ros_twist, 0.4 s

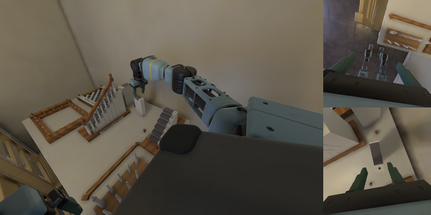R 647 -545 214, 20 -5 -98, -24 -97 0, 55. L 320 47 302, 0 0 -100, 2 -100 0, 110. Base. Head -57 38. Camera 146 -72 607, 43 -66 -62, -84 -55 0

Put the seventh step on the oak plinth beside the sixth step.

right_twist: {linear: {x: 0.000, y: -0.006, z: -0.035}, angular: {x: -0.01, y: 0.00, z: -0.03}}
right_gripper: {position: 0.055}
left_twist: {linear: {x: 0.000, y: 0.000, z: 0.000}, angular: {x: 0.00, y: 0.00, z: 0.00}}
left_gripper: {position: 0.110}
cmd_vel: {linear: {x: 0.000, y: 0.000}, angular: {z: 0.000}}
head: {pan: 0.00, tilt: 0.00}
